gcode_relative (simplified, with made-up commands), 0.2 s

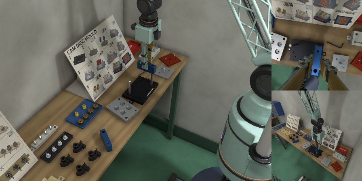R 624 -129 150, 0 0 -100, 0 -100 0, 23. Camera 54 994 1122, 36 -64 -68, -87 -50 1

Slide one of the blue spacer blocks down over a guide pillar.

G91 G1 X0.0 Y0.1 Z-3.9 A0.0 B0.0 C0.0 S14.0
